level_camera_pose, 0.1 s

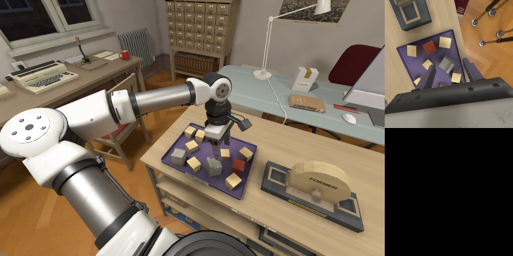R 104 413 336, 20 97 -12, -53 0 -85, 66. Base. Camera 617, 0 68 73, 100 0 0
R526603334520597488447500415066 B500500500

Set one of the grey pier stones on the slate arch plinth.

R525607336524597491463500407066
